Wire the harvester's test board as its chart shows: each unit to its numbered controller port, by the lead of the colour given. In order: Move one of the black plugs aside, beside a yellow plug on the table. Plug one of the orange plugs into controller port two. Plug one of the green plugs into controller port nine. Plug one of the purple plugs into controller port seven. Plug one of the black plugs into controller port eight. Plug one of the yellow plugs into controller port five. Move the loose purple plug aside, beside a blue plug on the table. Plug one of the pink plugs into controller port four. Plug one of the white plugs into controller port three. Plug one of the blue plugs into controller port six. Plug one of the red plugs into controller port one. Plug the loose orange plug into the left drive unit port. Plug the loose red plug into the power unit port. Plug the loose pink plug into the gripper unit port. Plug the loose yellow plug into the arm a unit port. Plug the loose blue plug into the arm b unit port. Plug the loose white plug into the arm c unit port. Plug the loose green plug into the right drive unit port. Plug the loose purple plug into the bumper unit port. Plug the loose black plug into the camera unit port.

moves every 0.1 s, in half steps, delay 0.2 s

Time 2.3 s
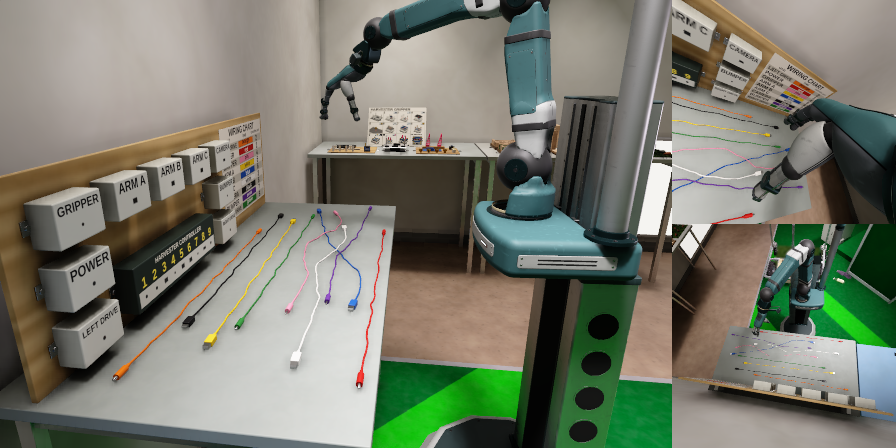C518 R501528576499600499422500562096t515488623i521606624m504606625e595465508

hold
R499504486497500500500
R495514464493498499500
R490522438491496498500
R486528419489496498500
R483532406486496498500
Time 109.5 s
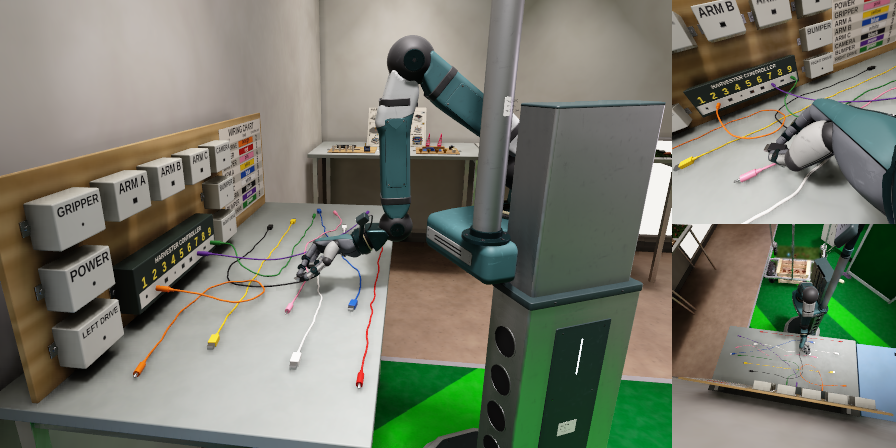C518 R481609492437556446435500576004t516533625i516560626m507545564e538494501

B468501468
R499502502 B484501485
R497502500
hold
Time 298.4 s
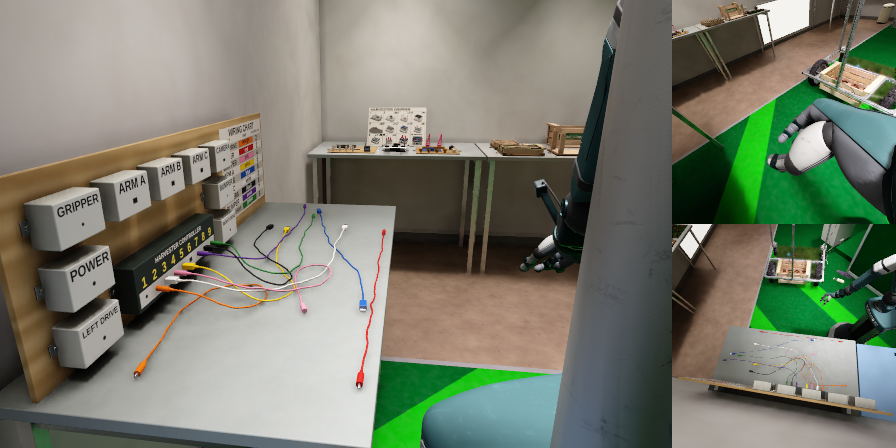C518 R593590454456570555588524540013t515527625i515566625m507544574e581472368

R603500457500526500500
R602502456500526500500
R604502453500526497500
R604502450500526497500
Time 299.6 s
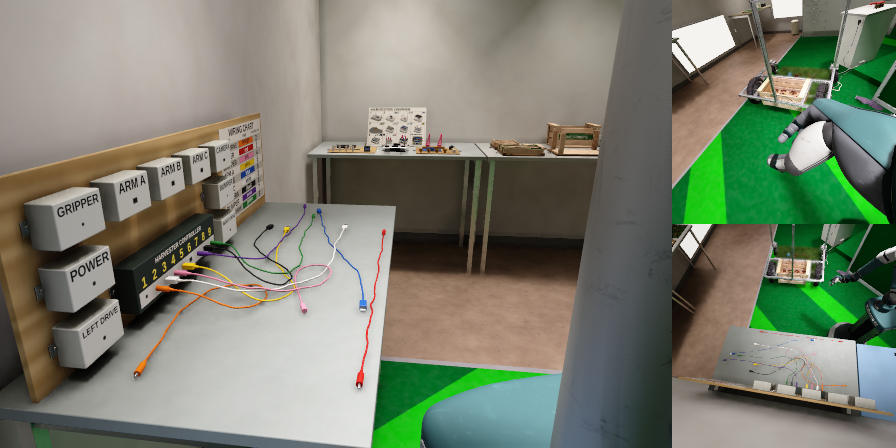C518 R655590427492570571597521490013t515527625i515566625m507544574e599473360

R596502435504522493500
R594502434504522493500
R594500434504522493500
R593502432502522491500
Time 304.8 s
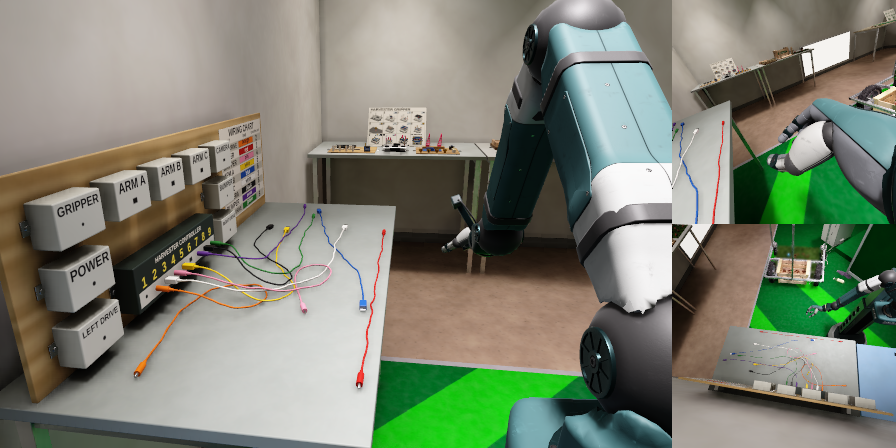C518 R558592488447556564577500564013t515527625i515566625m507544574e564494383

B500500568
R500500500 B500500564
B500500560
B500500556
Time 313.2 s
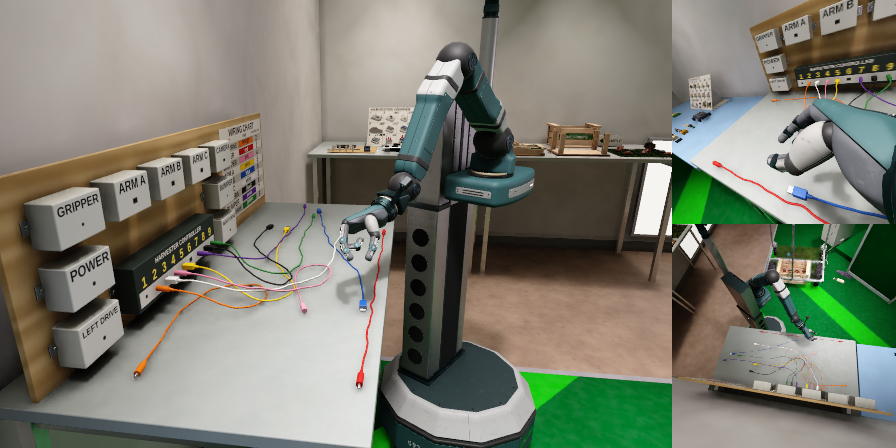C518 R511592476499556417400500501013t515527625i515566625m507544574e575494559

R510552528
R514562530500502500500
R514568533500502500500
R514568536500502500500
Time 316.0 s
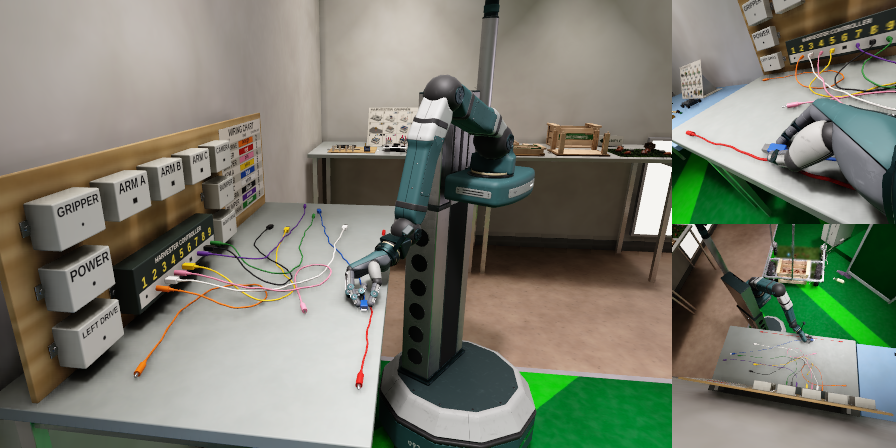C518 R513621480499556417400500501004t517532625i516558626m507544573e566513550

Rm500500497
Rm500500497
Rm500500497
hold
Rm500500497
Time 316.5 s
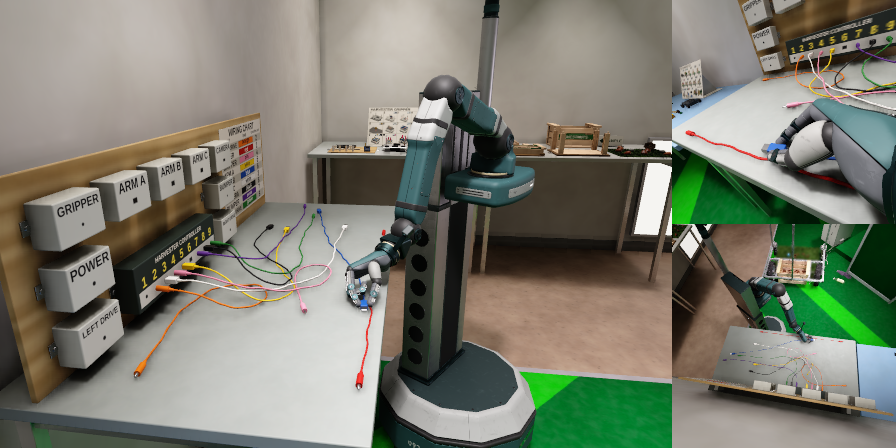C518 R513621480499556417400500501003t518533625i517558626m507544568e566513550

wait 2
R497494500m500500497
R497484500
R496464502
R493448502
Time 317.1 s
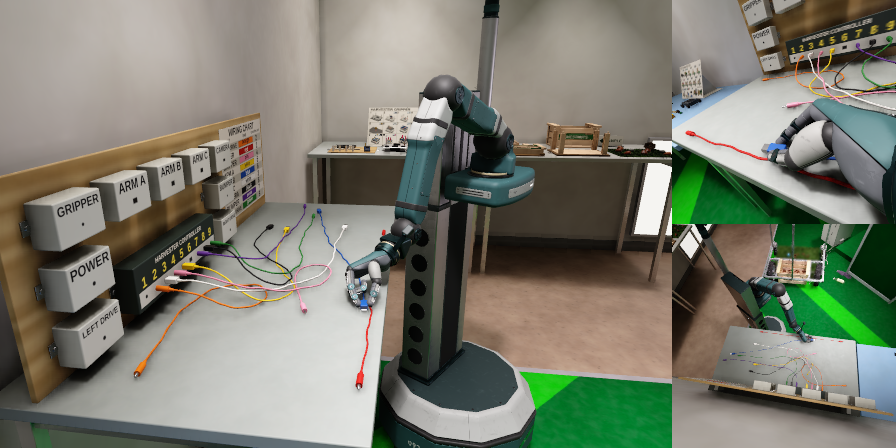C518 R513620480499556417400500501003t517533625i517558626m507544565e566513550

R469444502500504500500
R442448500500508500500
R422458499500510500500
R416470499500510500500
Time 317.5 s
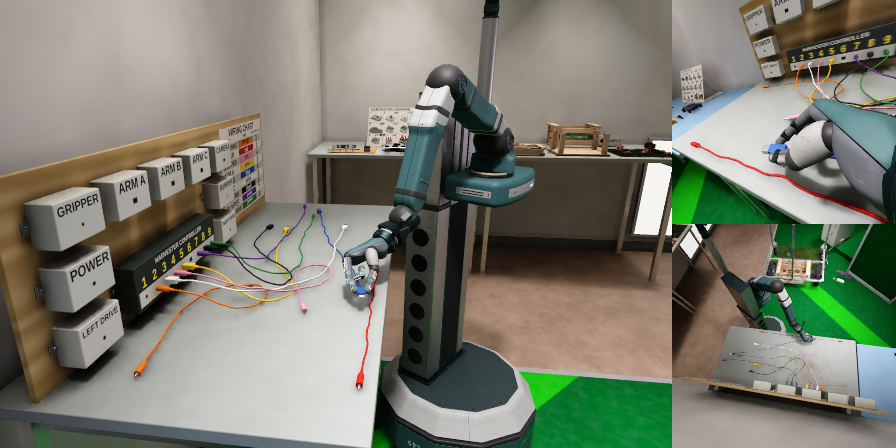C518 R510611480498556417400500503003t515533625i517558626m507544563e568506554

R425478501500508500500
R441482504500506500500
R466490505
hold
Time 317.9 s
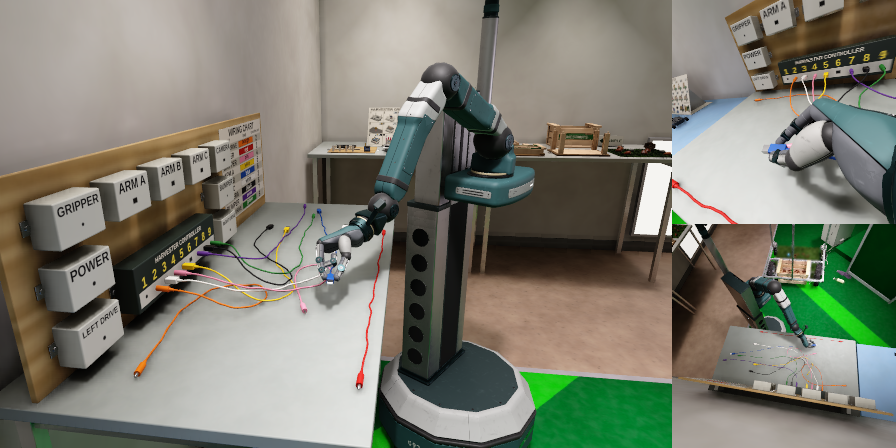C518 R493604480492556417400500509003t515533625i517558626m507544563e565506557

hold
R499500502500500500500
hold
hold
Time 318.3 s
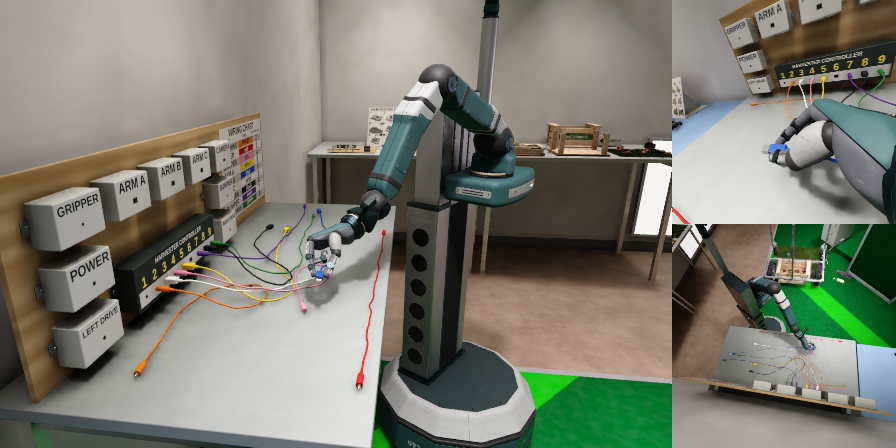C518 R489603480491556418401500511003t515533625i517558626m507544563e563507558

B503500497
B507500493
B513500488
B519500483
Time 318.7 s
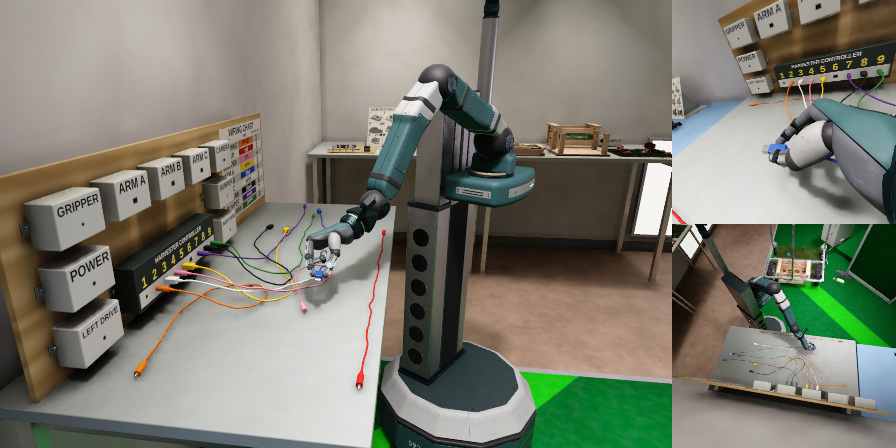C518 R489603481490556418401500512003t515533625i517558626m507544563e564507558

B525500478
R500500500 B530499473
B535499468
B539499465
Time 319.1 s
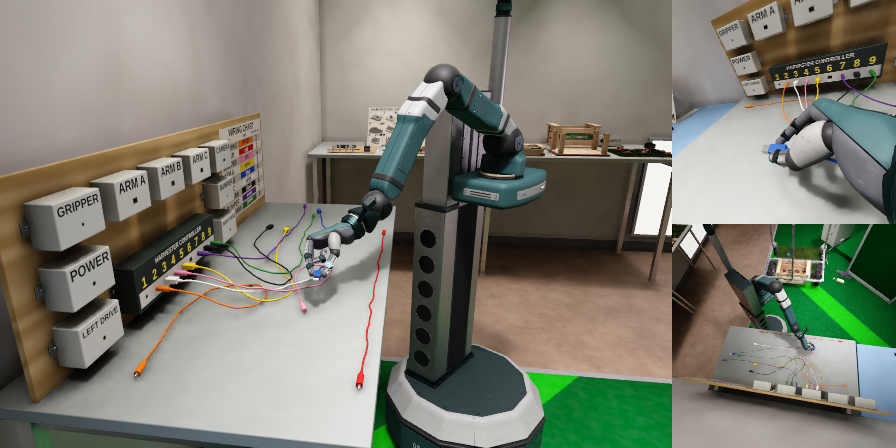C518 R488603481486556418401500517003t515533625i517558626m507544563e566507555

R500500500 B544498461
B549498455
B553498452
R500500500 B556497449
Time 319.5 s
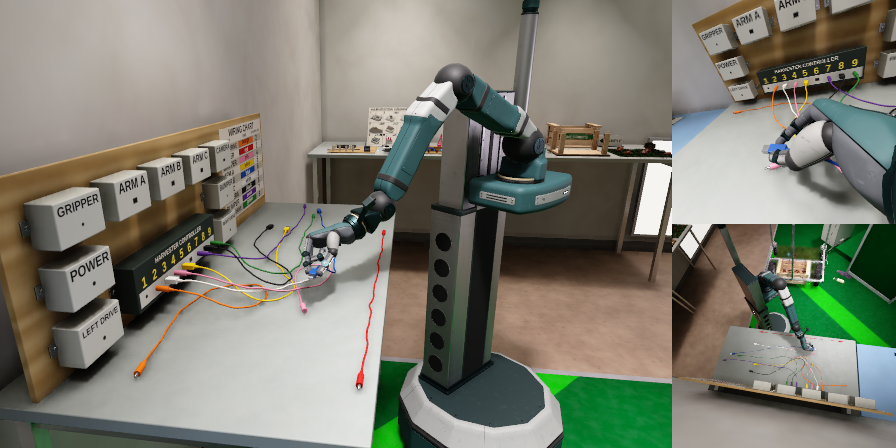C518 R486603484476556421404500529003t515533625i517558626m507544563e572507548

B560497444
R499500502500500500500 B564497443
B566496440
B568496437
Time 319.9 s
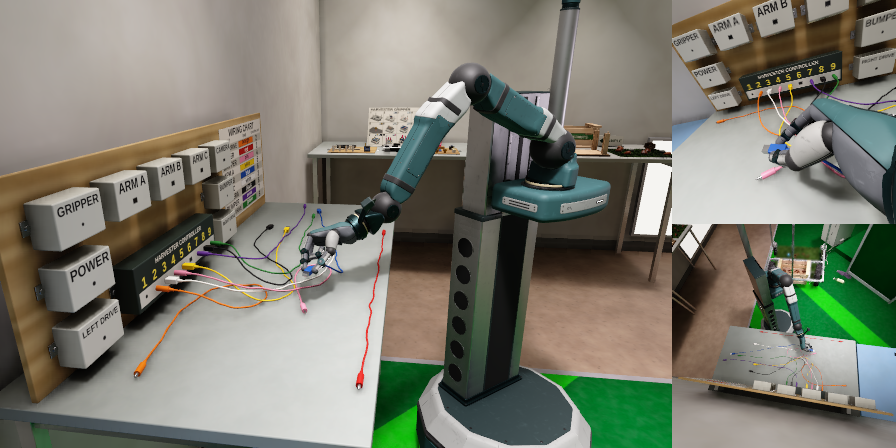C518 R484603487464556425410500543003t515533625i517558626m507544563e579507537

B571496436
R500500500 B573495435
B574495432
B574495433
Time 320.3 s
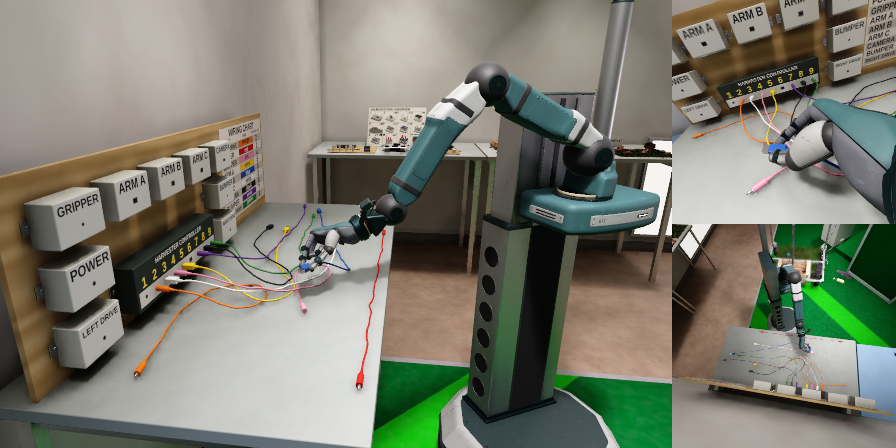C518 R482603492449556435422500562003t515533625i517558626m507544563e586507519

B575495433
B575495433
B575495433
B573495434
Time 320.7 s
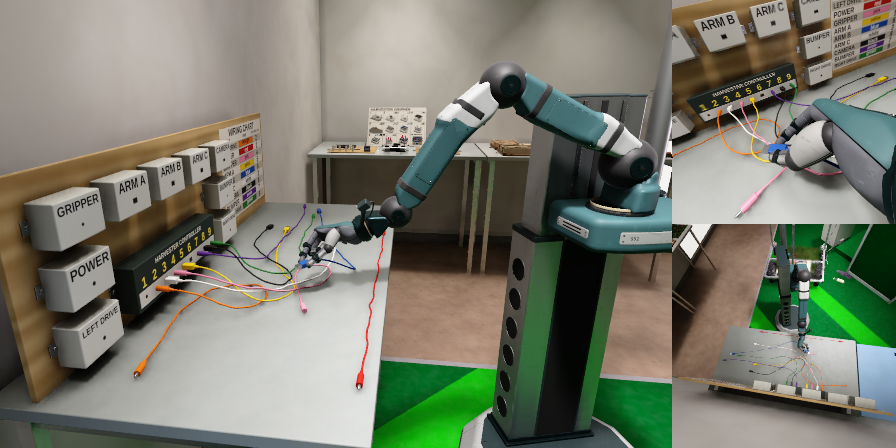C518 R481603497438556445434500575003t515533625i517558626m507544563e588507506

B572495435
B570495437
B569495439
B566496441
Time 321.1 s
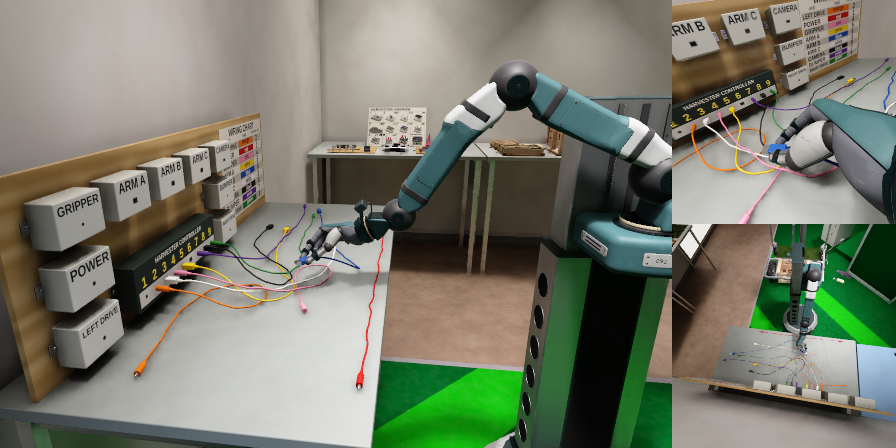C518 R481603501428556459451500587003t515533625i517558626m507544563e588507489

B564496444
B560496446
R499500502 B557497450
B552497455
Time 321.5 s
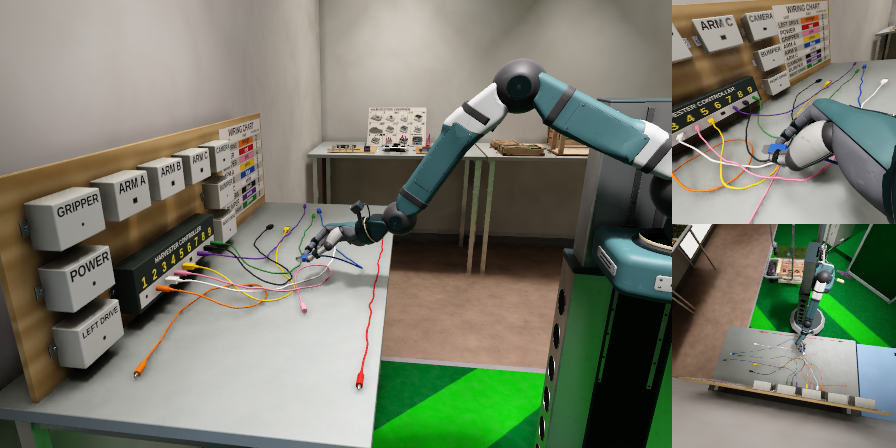C518 R482603506422556473467500594003t515533625i517558626m507544563e585507474

R500500500 B549497458
B545498461
B540498468
R500500500 B535498471
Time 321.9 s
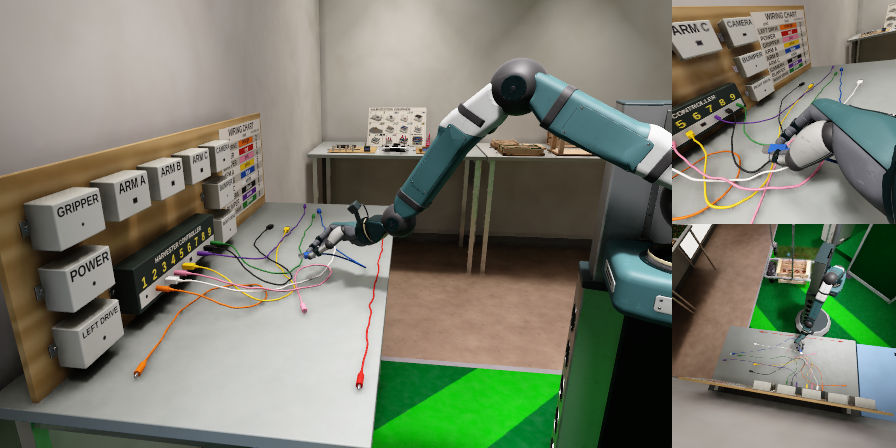C518 R483603510419556485481500598003t515533625i517558626m507544563e580507463

B529499476
R500500500 B524499483
R498500499 B519499487
B514499490
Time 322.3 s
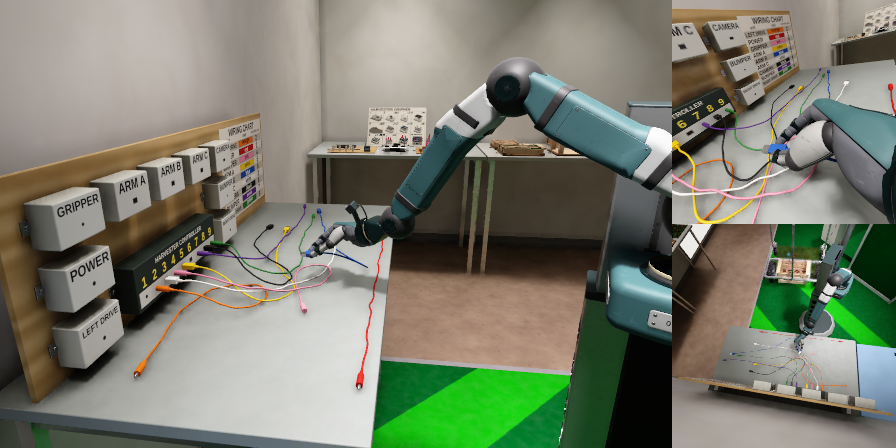C518 R484603511418556492490500600003t515533625i517558626m507544563e576507455

B509499495
hold
hold
hold
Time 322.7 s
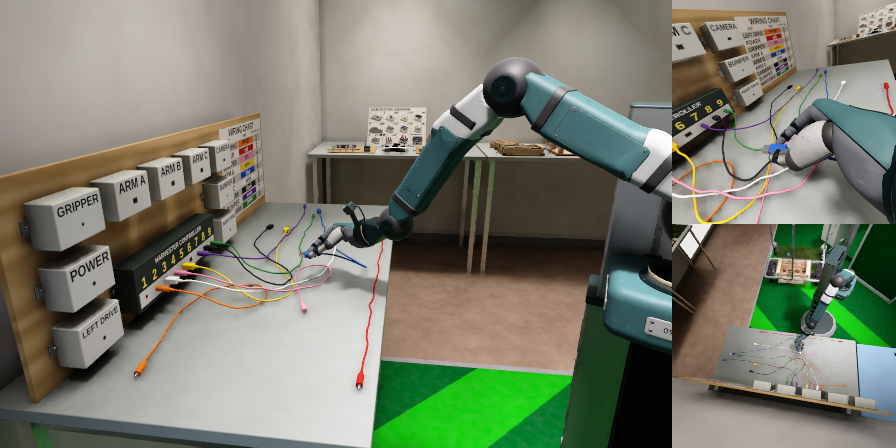C518 R483603510417556494493500600003t515533625i517558626m507544563e574507452

hold
hold
hold
hold
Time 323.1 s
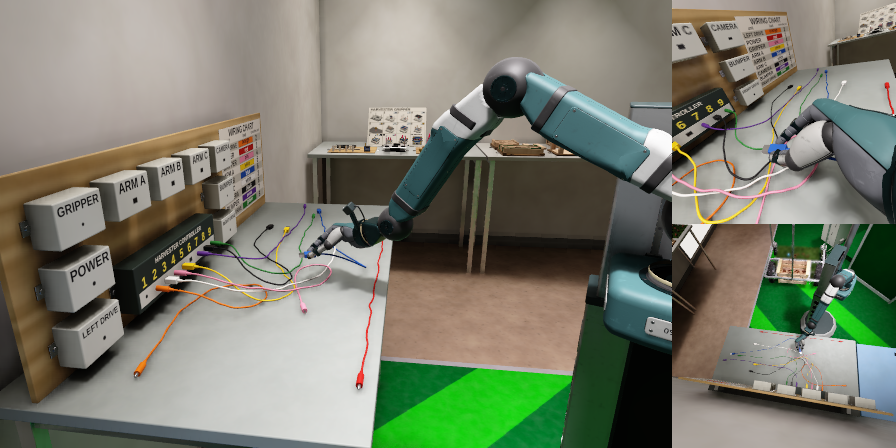C518 R483603510417556494493500600003t515533625i517558626m507544563e574507452

hold
hold
R478498492500496500500 B500500500
R455496485500494500500
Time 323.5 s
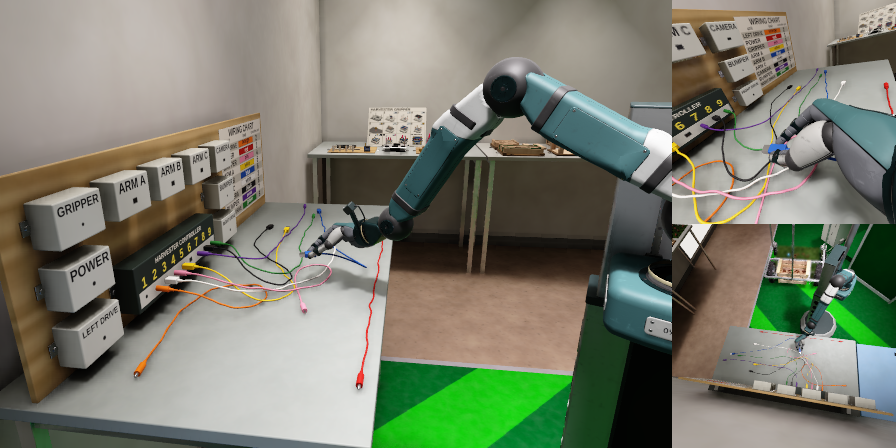C518 R484603511417556494493500600003t515533625i517558626m507544563e574507452

R435496478500492500500
R426494476500490500500
R432492475500490500500
R446494480
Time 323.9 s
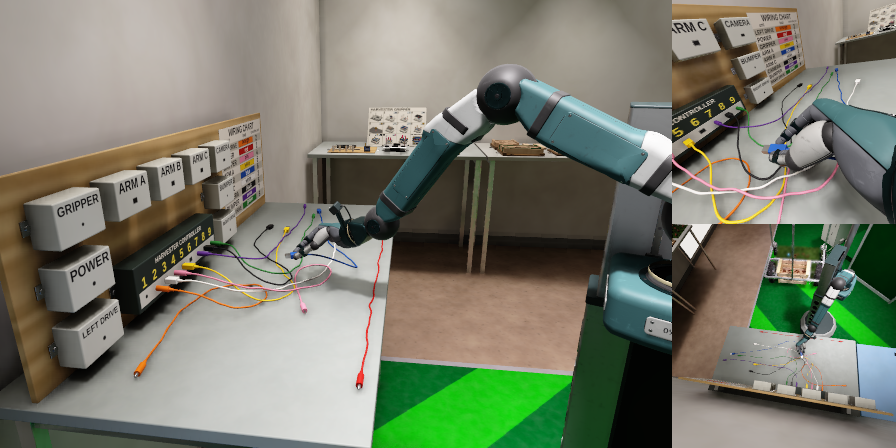C518 R473602507418556490488500599003t515533625i517558626m507544563e571509450

R468496488500496500500
hold
hold
hold
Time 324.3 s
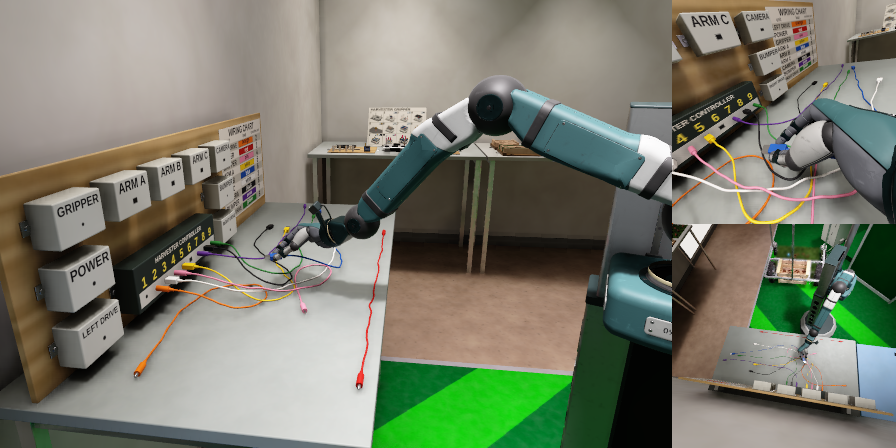C518 R463601504419556486483500599003t515533625i517558626m507544563e567514448

Rt503518494m500501500
B503500498
B511500490
B522500480
R498500499 B534499472
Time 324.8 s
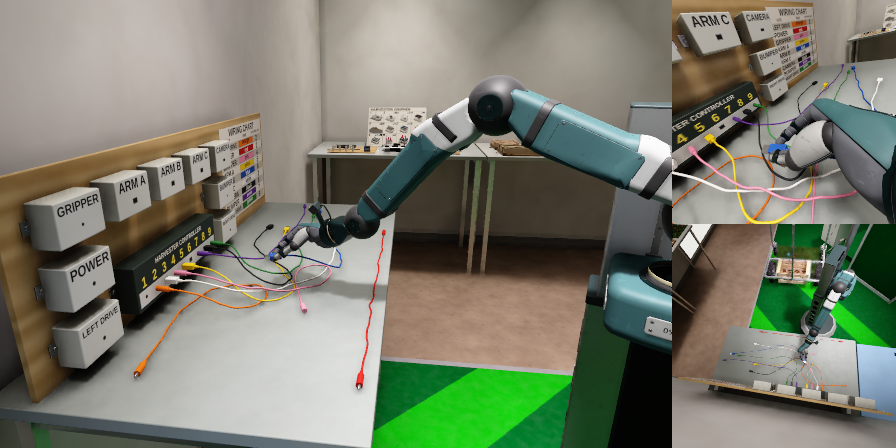C518 R463601504418556486484500599003t516533625i517558626m507545563e566514448

B544499464
R500500500 B552498456
R500500500 B558498448
B564497442
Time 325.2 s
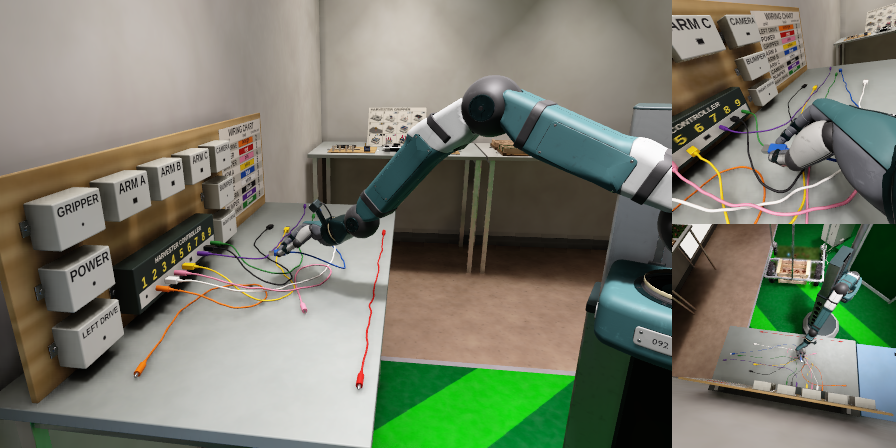C518 R465601510417556495494500600004t516533625i517558626m507545563e562514444

R500500500 B566497439
B566497439
B563497440
B559498443
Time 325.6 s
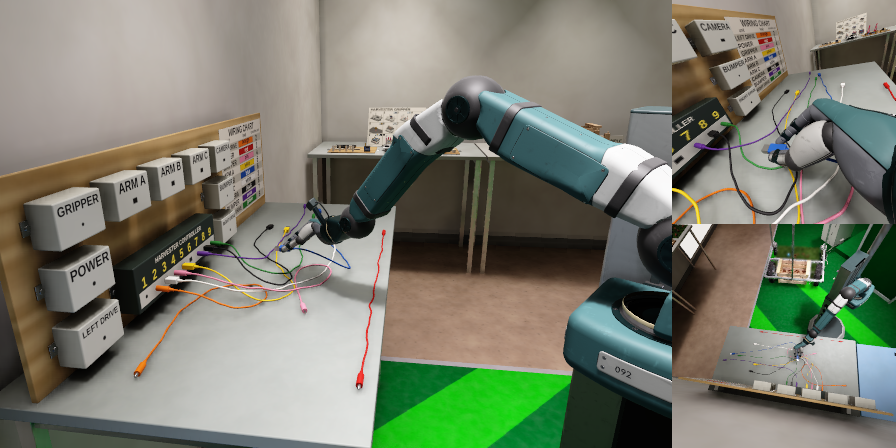C518 R468601517418556509511500599004t516533625i517558626m507545563e552514435

B552498450
B544499457
R502500501 B534499467
B523500478
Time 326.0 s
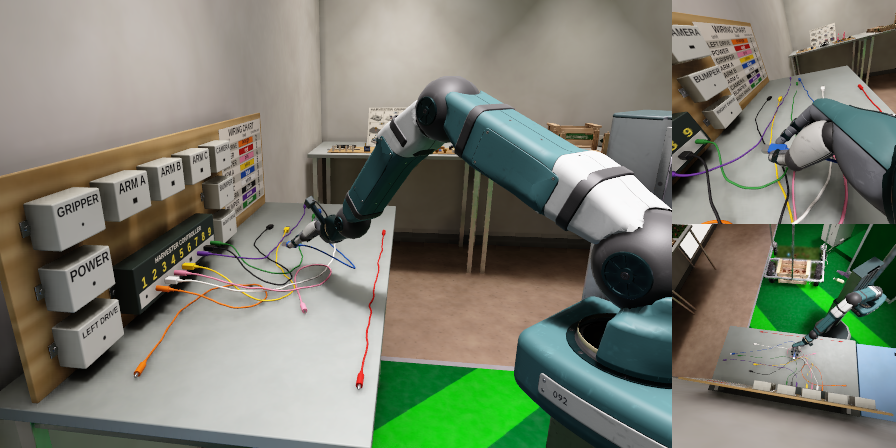C518 R473601524421556524530500596004t516533625i517558626m507545563e539514428

R500500500 B511500489
R498500499
hold
hold
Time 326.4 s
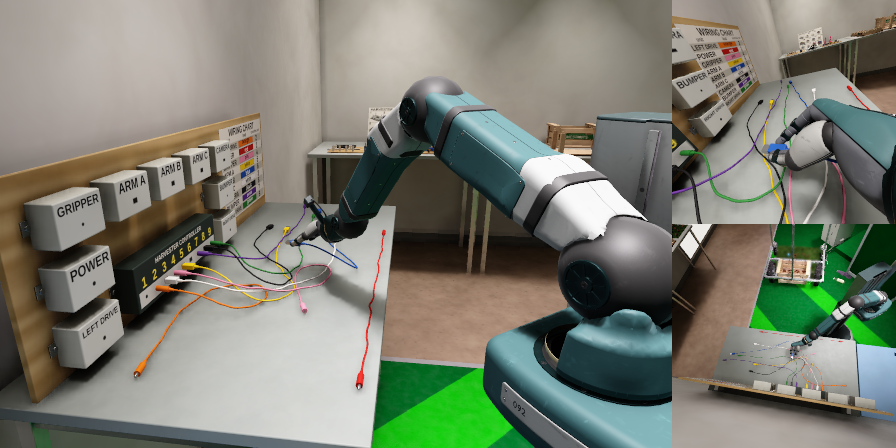C518 R473601526422556528534500594004t516533625i517558626m507545563e536514426

hold
hold
hold
hold
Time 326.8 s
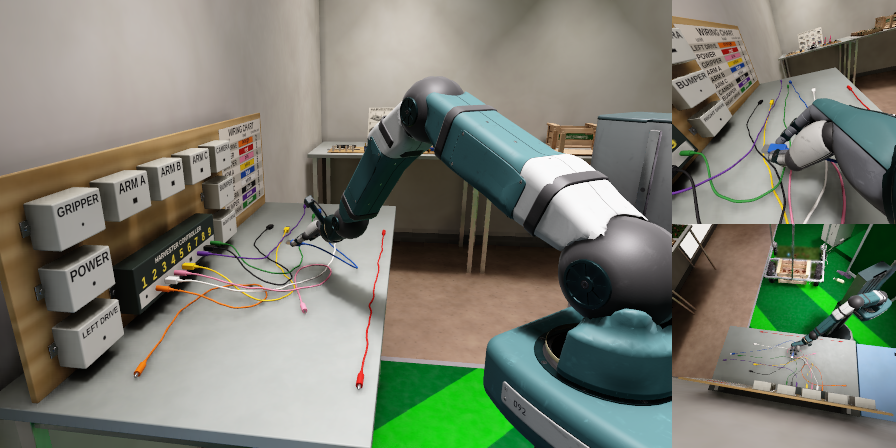C518 R473601526422556528534500594004t516533625i517558626m507545563e536514427

Rt501518494i502483494
hold
hold
R485500490502498501500
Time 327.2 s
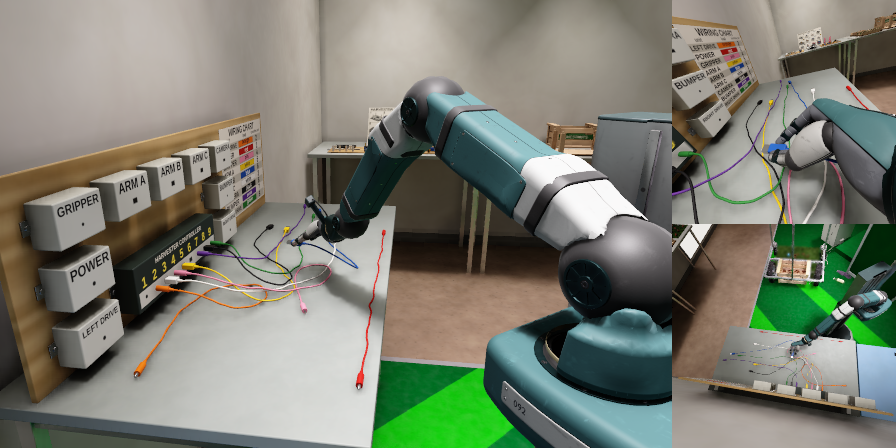C518 R474601526422556528534500594004t516533625i516558626m507545563e536514427

R464498477502496504500
R441498465502492507500
R426498454504490511500
R415498448505488512500
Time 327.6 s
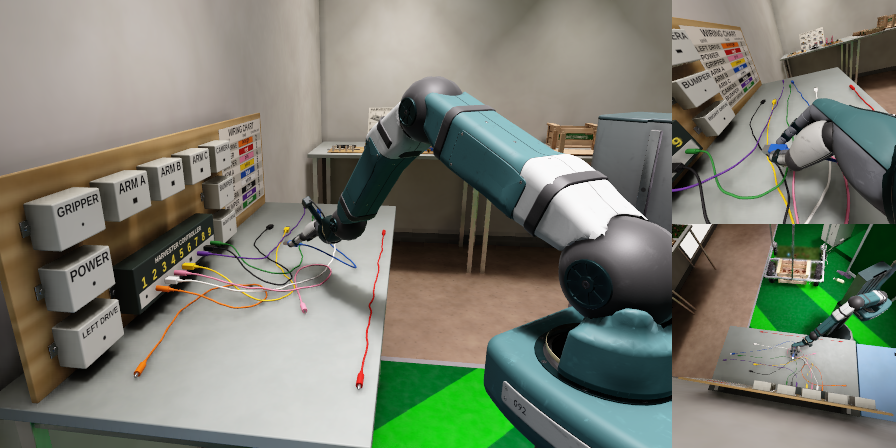C518 R470601524421555527533500594003t515533625i516559626m507545563e535514426

R411496447504488511500
R406502456502488510500
R401512467502488507500
R399520479500488503500
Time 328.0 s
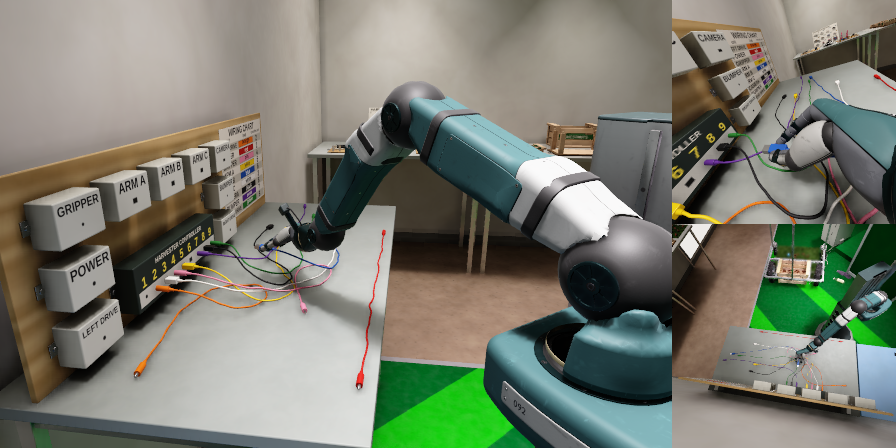C518 R453600514415548522525500597003t515533625i516559626m507545563e527516422

R401522489499488502500
R416522496500490500500
R434522503500494500500
R461514506502496501500
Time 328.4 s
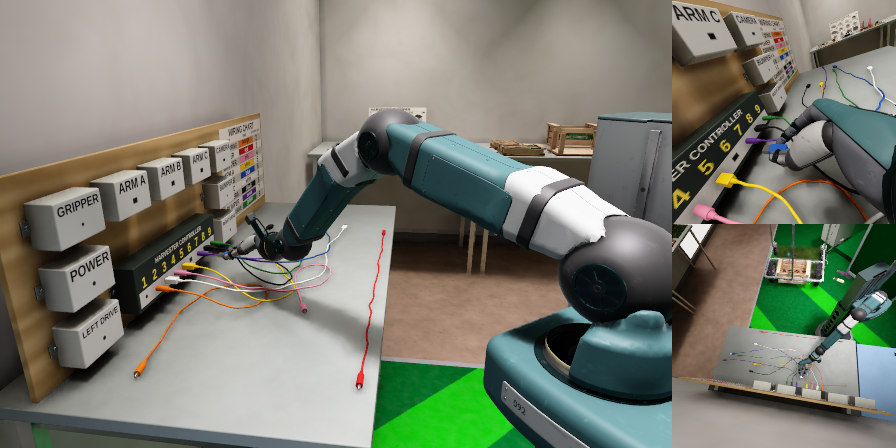C518 R431604509412545514516500599003t515533625i516559626m507545563e519527421

R485506503t500517495
R500500500500500500500
R503500500
hold
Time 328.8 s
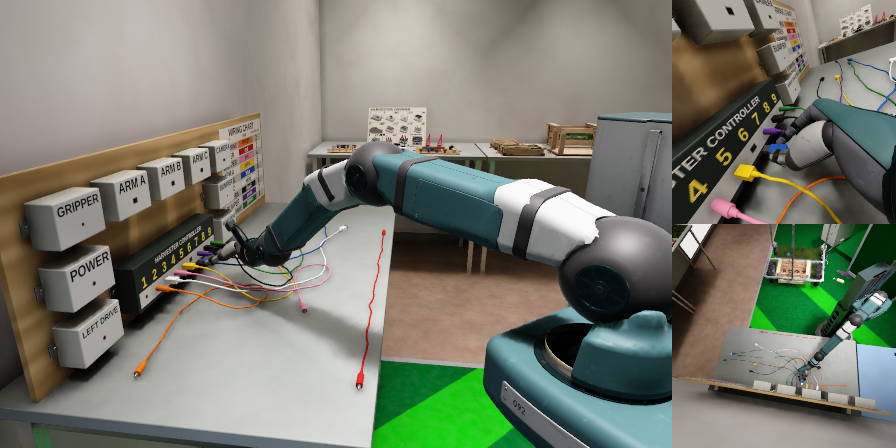C518 R422607509411545512513500599003t515534625i516559626m507545563e515537420

hold
hold
hold
hold
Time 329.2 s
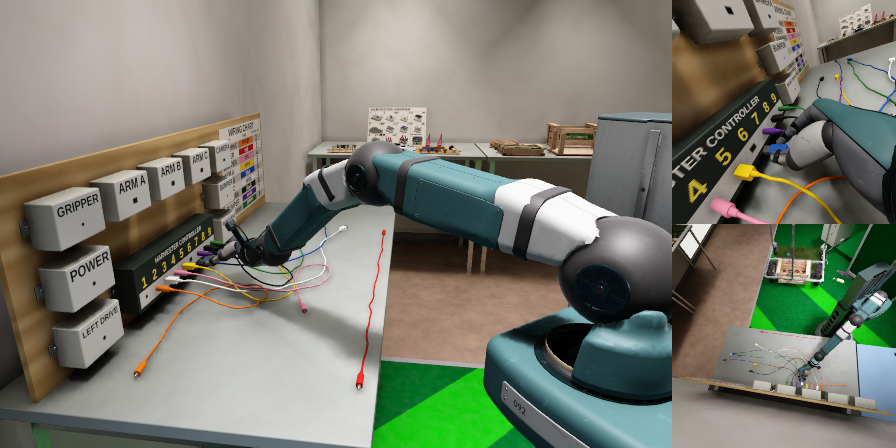C518 R422607509412545512513500599003t513534625i516559626m507545563e515536420

hold
R486500501498502511500t503517494i503482493
R472500502494504522500
R470500504494502516500
R480500504
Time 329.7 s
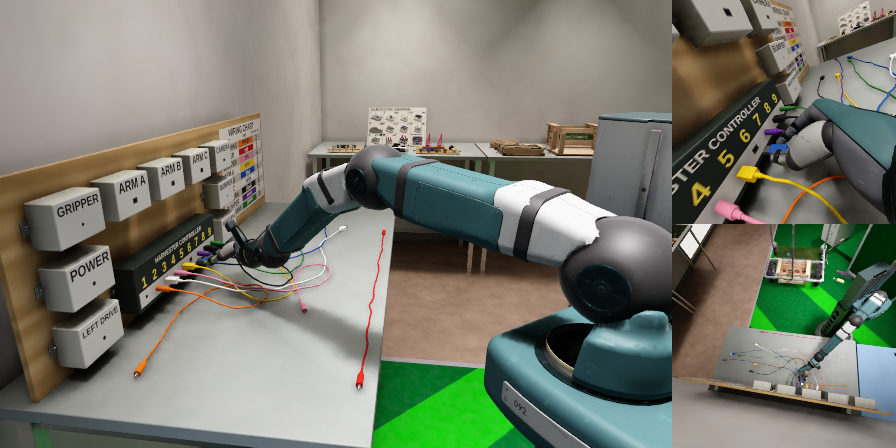C518 R420607509409541512514502599003t514534625i516559626m507545563e515538420

R492500503
R495500503
R495502503
hold
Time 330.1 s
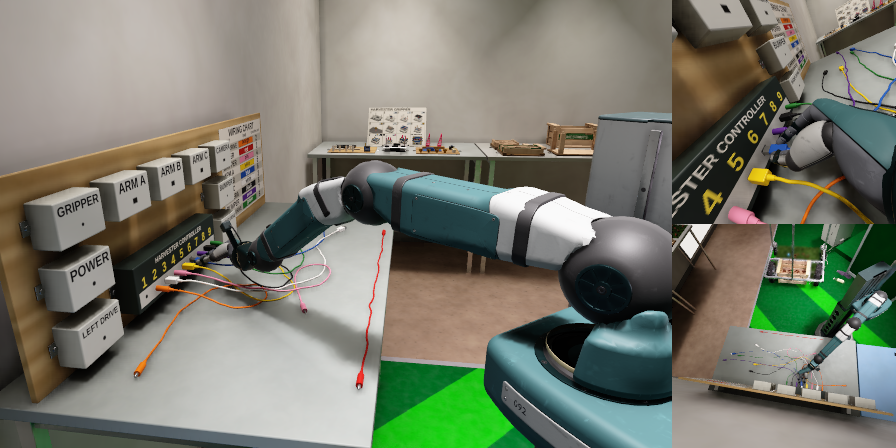C518 R416607510408536512514505599003t514533625i516558626m507545563e513544420

R494502500
R492498501
hold
hold
